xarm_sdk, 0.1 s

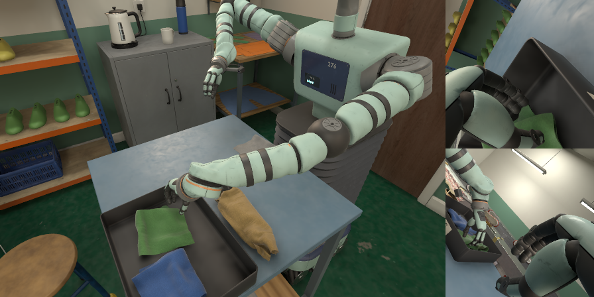R 438 -192 204, 47 36 -81, 63 50 59, 30, tips 13 18 104, 17 61 105, 3 61 105. L 697 67 45, 22 -6 -97, -13 99 -9, 32, tips 13 -17 105, 18 -61 106, 3 -62 105. Base. Camera 821 516 576, -41 -68 -60, -85 52 -1
right.set_servo_cartesian([438.3, -192.2, 203.8, 143.8, 0.3, 128.3])
right.set_gripper_position(315)
right.move_thumb(12.9, 18.1, 104.3)
right.move_index(17.3, 60.6, 104.9)
right.move_middle(3.4, 60.6, 105.1)
left.set_servo_cartesian([697.4, 67.0, 44.9, -174.8, 12.0, -171.2])
left.set_gripper_position(342)
left.move_thumb(12.5, -16.6, 104.6)
left.move_index(17.7, -61.5, 105.7)
left.move_middle(3.5, -61.7, 105.2)
base.move(0.0, 0.0, 0.0)

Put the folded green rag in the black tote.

right.set_servo_cartesian([438.3, -192.5, 203.8, 143.8, 0.3, 128.3])
right.set_gripper_position(314)
right.move_thumb(12.7, 18.0, 104.1)
right.move_index(17.3, 60.4, 104.8)
right.move_middle(3.3, 61.4, 105.2)
left.set_servo_cartesian([697.2, 66.3, 37.7, -176.9, 11.7, -171.7])
left.set_gripper_position(340)
left.move_thumb(12.3, -16.4, 104.7)
left.move_index(17.7, -61.3, 105.7)
left.move_middle(3.8, -61.5, 105.0)
base.move(0.0, -0.1, 0.0)
